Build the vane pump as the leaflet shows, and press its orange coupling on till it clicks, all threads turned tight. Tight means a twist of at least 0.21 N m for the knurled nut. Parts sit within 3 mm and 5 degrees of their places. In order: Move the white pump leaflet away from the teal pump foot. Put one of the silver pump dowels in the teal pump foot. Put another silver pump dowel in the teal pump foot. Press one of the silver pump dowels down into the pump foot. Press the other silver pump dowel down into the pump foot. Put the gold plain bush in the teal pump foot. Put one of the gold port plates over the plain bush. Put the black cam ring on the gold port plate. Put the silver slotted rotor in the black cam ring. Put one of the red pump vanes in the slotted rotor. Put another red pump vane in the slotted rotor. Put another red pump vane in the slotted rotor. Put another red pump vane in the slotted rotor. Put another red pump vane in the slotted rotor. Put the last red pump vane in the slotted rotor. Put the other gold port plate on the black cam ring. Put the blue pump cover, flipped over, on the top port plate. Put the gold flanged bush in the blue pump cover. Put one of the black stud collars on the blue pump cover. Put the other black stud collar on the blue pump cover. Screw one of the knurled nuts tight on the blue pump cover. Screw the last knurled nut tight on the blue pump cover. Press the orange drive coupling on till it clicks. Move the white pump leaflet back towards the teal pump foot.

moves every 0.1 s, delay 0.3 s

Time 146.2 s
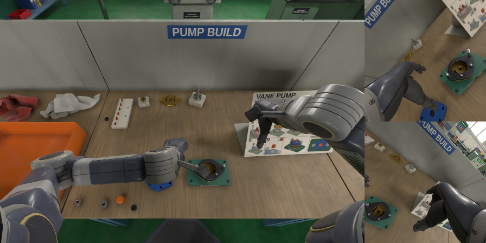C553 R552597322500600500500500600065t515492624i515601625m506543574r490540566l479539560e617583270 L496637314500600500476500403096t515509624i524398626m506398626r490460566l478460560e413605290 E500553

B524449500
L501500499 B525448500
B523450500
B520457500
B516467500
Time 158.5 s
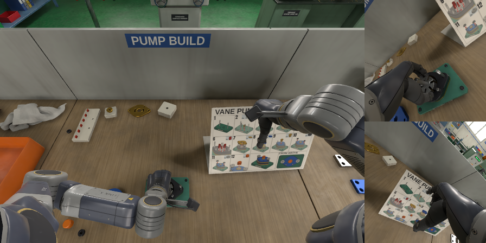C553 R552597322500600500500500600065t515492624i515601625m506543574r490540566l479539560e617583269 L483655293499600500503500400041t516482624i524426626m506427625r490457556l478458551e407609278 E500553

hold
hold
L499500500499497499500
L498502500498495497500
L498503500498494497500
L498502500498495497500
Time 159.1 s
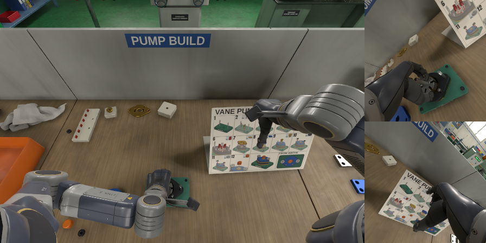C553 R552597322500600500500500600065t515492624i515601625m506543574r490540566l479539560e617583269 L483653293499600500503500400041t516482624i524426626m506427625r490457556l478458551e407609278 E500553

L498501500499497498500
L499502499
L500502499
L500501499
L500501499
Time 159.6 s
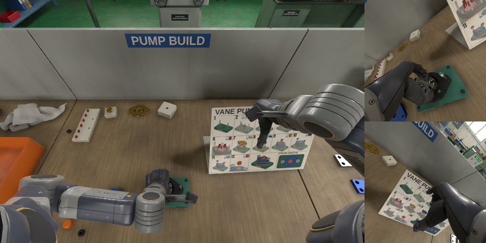C553 R552597322500600500500500600065t515492624i515601625m506543574r490540566l479539560e617583269 L482655294504600497512497401041t516482624i524426626m506427625r490457556l478458551e405610276 E500553

L499502499
hold
hold
hold
L500499499t500489498i498506499m501505499
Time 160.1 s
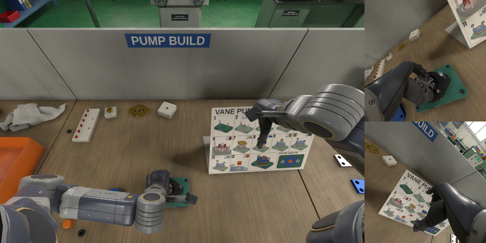C553 R552597322500600500500500600065t515492624i515601625m506543574r490540566l479539560e617583269 L482656293504600497512497401041t516482624i524426626m506427625r490457556l478458551e405610276 E500553

Lt500499500i500501500m500501500
Lt500501500i500499500m500499500
Lt500502500i500497500m500497500
Lt500503500i500496500m500496500
Lt500505500i500492500m500492500r500501504l501502503
Lm500492500r500501503l500501503
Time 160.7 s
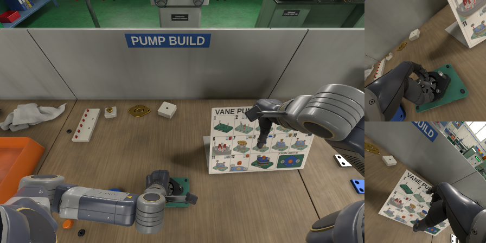C553 R552597322500600500500500600065t515492624i515601625m506543574r490540566l479539560e617583270 L482656294504600497512497401043t516484624i524425626m506427625r490457556l478458551e405610276 E500553

Lm500492500r500502506l500501504
Li500499500r500501504l500501502
Lm500496500l500500502
Li500501500r500500502l501502503
Lm500498501r500500502
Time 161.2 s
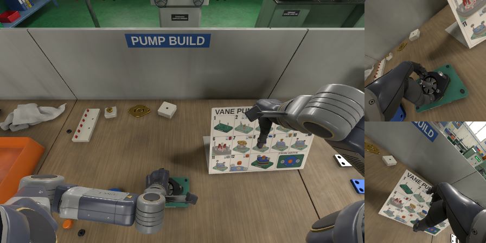C553 R552597322500600500500500600065t515492624i515601625m506543574r490540566l479539560e617583270 L482656294504600497512497401056t516489624i524417626m506418625r490459560l478459554e405610276 E500553

Lt499500500r500500502l501501503
Lm500500501r500500502
L499495499r500500502
L498484500
L493473504m500501500
L484467509500500501500m500502500
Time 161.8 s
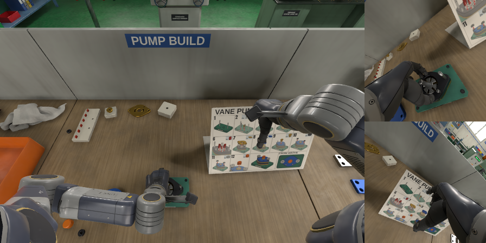C553 R552597322500600500500500600065t515492624i515601625m506543574r490540566l479539560e617583270 L482656294503600497512497401057t515489624i524418626m506416625r490460565l479461559e405610276 E500553

L472469518
L459477528501500501500
L450484533502500501500
L448488534
L453490531501500501500e465457471
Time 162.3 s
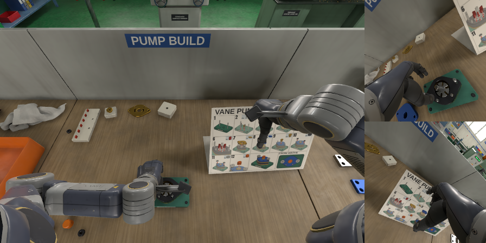C553 R552597322500600500500500600065t515492624i515601625m506543574r490540566l479539560e617583270 L475642298503600497512497401056t515489624i524418626m506417626r490460566l479461560e399605275 E500553

L461491526e477465477
L471493520501500501500e485475483
L479495514e491483488
L487497508501500501500
L494499503
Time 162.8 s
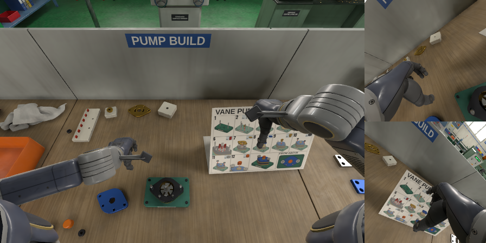C553 R552597322500600500500500600065t515492624i515601625m506543574r490540566l479539560e617583270 L449636316501600499512499401056t515489624i524418626m506418626r490460566l479461560e378582261 E500553

hold
hold
hold
hold
hold
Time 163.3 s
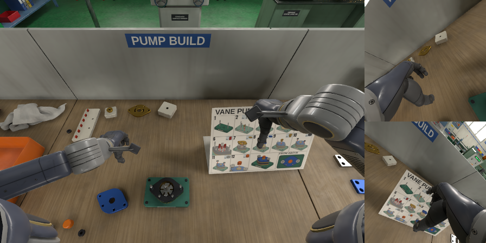C553 R552597322500600500500500600065t515492624i515601625m506543574r490540566l479539560e617583269 L443635320500600500512500401056t515489624i524418626m506418626r490460566l479461560e376577257 E500553

L501500499
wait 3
L500499499 B502503503
B506510512
B512521525
B518532537
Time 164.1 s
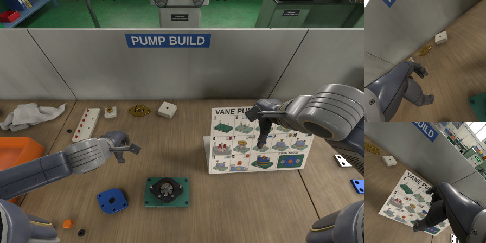C553 R552597322500600500500500600065t515492624i515601625m506543574r490540566l479539560e617583269 L443635320500600500512500401056t515489624i524418626m506418626r490460566l479461560e376577257 E500553

B524542547
B527549555
B529552560
B529554562
B528553560
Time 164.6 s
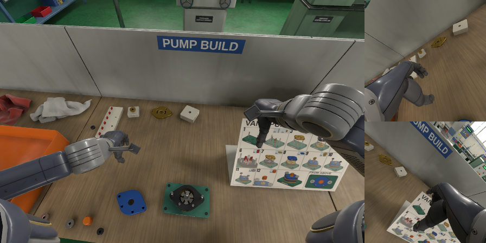C553 R551597322500600500500500600065t515492624i515601625m506543574r490540566l479539560e619582266 L442634320499600500512500401056t515489624i524418626m506418626r490460566l479461560e378577258 E500553

B526549556
B523543550
B519535541
B515525530
B509514517
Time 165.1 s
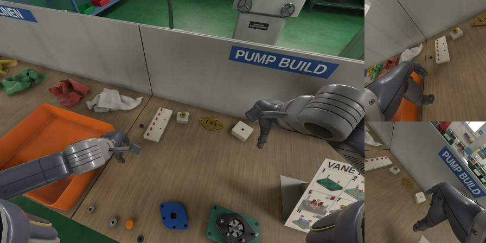C553 R552597321500600500500500600065t515492624i515601625m506543574r490540566l479539560e621583265 L443635319500600500512500401056t515489624i524418626m506418626r490460566l479461560e379577258 E500553

L505498498
hold
hold
hold
hold
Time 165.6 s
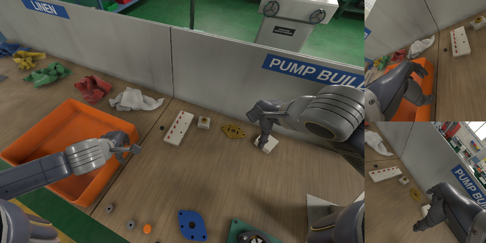C553 R553597321500600500500500600065t515492624i515601625m506543574r490540566l479539560e618583268 L444635319500600500512500401056t515489624i524418626m506418626r490460566l479461560e377577257 E500553

hold
hold
hold
hold
hold
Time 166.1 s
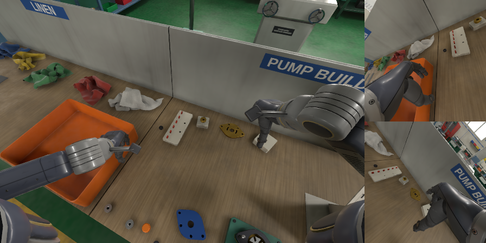C553 R552597322500600500500500600065t515492624i515601625m506543574r490540566l479539560e617583269 L443635320500600500512500401056t515489624i524418626m506418626r490460566l479461560e376577257 E500553

R497491503501498500500t500508500i500495500
R492486509501496499500t500513500i500489500e501482516
R485499519502492498500t500512500i500489500e498486518
R478517528504487497500t500512500i500490500e492501516
R472528535505484496500t500513500i500489500
